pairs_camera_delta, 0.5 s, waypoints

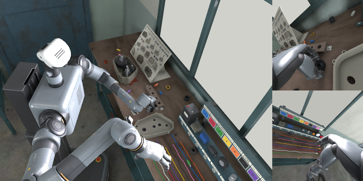R 60 270 906, -5 66 75, 99 10 -2, 96, tips 17 -13 122, 29 106 123, 6 107 125, -18 107 121. L 103 124 1620, -4 66 75, -44 66 -61, 37, tips 16 -16 124, 26 -69 125, 6 -69 125, -13 -40 64. Base. Camera 1303, 5 -66 -75

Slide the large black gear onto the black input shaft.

R: position x=+1 y=+0 z=+0 rotation rx=-0.1 ry=+0.0 rz=+0.0 | L: position x=-7 y=-35 z=-16 rotation rx=+0.0 ry=+0.3 rz=+1.0 grip=-15 thumb thumb_x=+1 thumb_y=-16 thumb_z=-2 index index_x=-1 index_y=+9 index_z=-2 middle middle_x=+0 middle_y=+7 middle_z=-2 ring ring_x=+0 ring_y=+0 ring_z=-4 | base forward=+0 left=+0 turn_left=+0.0
